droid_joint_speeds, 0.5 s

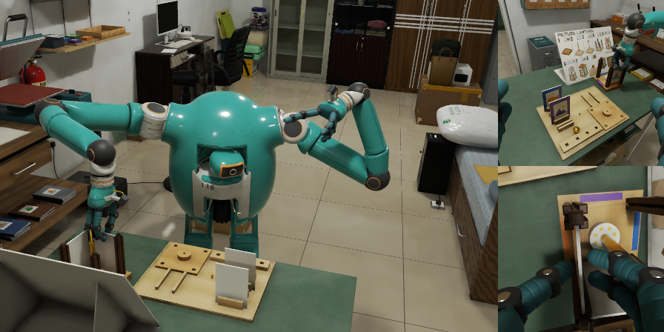R joints 95 88 -76 115 -85 82 -106, 452 -318 145, 9 -4 -100, 91 -41 10, 13, tips 0 -16 146, 12 14 147, -12 14 147. L joints 34 59 62 142 -61 90 -72, 280 247 413, 59 -75 -29, -78 -62 2, 126, tips 0 75 145, 12 -74 147, -12 -74 147. Torso joints 453. Base. Camera 1618 30 873, -91 4 -40, 2 100 4

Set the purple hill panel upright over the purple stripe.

[0.17, 0.00, 0.13, -0.07, 0.17, 0.25, -0.02, 0.89, 0.000, 0.000, 0.000, 0.000, 0.000, 0.000, 0.000, 0.003, 0.000, 0.00, 0.00, 0.00, 0.00, 0.00, 0.00, 0.00, 0.00, 0.000, 0.000, 0.000, 0.000, 0.000, 0.000, 0.000, 0.000, 0.000, 0.000, 0.000, 0.000, 0.000]
